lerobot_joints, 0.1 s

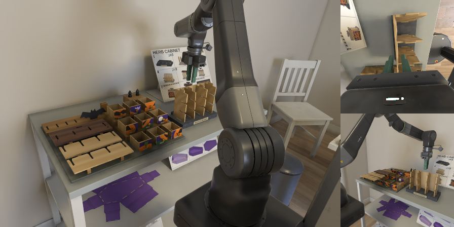R joints 25 46 59 0 74 64, 592 -316 196, 1 0 -100, -100 -2 -1, 22. Torso joints 469. Base. Camera -162 448 547, 68 -58 -45, -62 -78 7
{"j1.pos": 24.7, "j2.pos": 46.3, "j3.pos": 58.7, "j4.pos": 0.2, "j5.pos": 74.3, "j6.pos": 63.9, "grip.pos": 20, "t1.pos": 468.8, "forward.pos": 0.0, "left.pos": 0.0, "turn_left.pos": 0.0}

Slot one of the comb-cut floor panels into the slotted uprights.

{"j1.pos": 24.6, "j2.pos": 44.2, "j3.pos": 60.4, "j4.pos": -0.2, "j5.pos": 73.1, "j6.pos": 56.6, "grip.pos": 20, "t1.pos": 468.8, "forward.pos": -0.1, "left.pos": -0.2, "turn_left.pos": 0.0}
